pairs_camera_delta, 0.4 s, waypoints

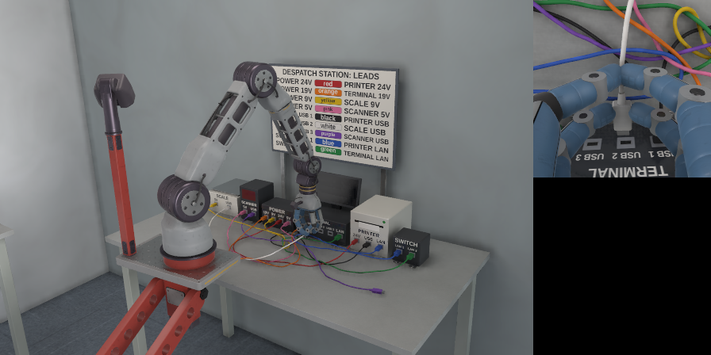R 150 194 1914, 3 95 30, -77 -17 62, 0, tips 18 -5 144, 18 5 144, -18 13 145, -18 -14 145. Base. Camera 1661, -4 -95 -31

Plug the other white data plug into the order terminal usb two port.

position x=+13 y=+19 z=+25 rotation rx=+0.8 ry=-0.9 rz=-0.4 thumb thumb_x=+0 thumb_y=+17 thumb_z=-9 index index_x=+0 index_y=-25 index_z=-15 middle middle_x=+0 middle_y=-28 middle_z=-15 ring ring_x=+0 ring_y=+28 ring_z=-15 | base forward=+0 left=+0 turn_left=+0.0
